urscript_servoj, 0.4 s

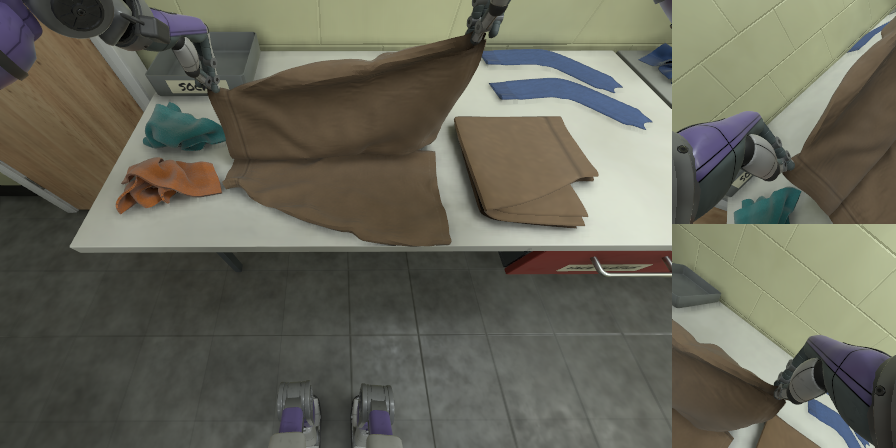R joints 111 52 -64 101 59 -76 41, 622 -215 1056, 14 1 -99, 99 9 14, 0, tips 16 41 125, 22 52 126, 6 51 126, -13 47 122. L joints 120 59 -91 103 65 -52 38, 611 220 977, 13 -4 -99, -96 25 -14, 0, tips 12 -48 122, 21 -43 123, 2 -51 127, -13 -47 122. Torso joints 392. Base. Head 0 60. Camera 167 0 1254, 50 0 -87, 0 -100 0
servoj([1.9369, 0.9022, -1.1119, 1.7571, 1.0251, -1.3222, 0.7127]) # right
rq_move(255) # right
set_thumb([0.016, 0.041, 0.125]) # right
set_index([0.022, 0.052, 0.126]) # right
set_middle([0.006, 0.051, 0.126]) # right
set_ring([-0.013, 0.047, 0.122]) # right
servoj([2.0973, 1.0318, -1.5815, 1.7923, 1.1304, -0.9036, 0.6625]) # left
rq_move(255) # left
set_thumb([0.012, -0.048, 0.122]) # left
set_index([0.021, -0.043, 0.123]) # left
set_middle([0.002, -0.051, 0.127]) # left
set_ring([-0.013, -0.047, 0.122]) # left
set_torso([0.392])
set_base([0.000, 0.000, 0.0000])
set_head([0.0015, 1.0481])

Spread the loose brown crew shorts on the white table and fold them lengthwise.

servoj([1.9380, 0.9023, -1.1115, 1.7570, 1.0267, -1.3237, 0.7117]) # right
rq_move(254) # right
set_thumb([0.021, 0.083, 0.100]) # right
set_index([0.018, 0.025, 0.112]) # right
set_middle([0.005, 0.038, 0.119]) # right
servoj([2.0980, 1.0321, -1.5814, 1.7926, 1.1315, -0.9047, 0.6617]) # left
set_thumb([0.020, -0.080, 0.102]) # left
set_index([0.018, -0.026, 0.113]) # left
set_middle([0.006, -0.035, 0.118]) # left
set_ring([-0.012, -0.048, 0.122]) # left
set_base([0.001, 0.000, 0.0000])
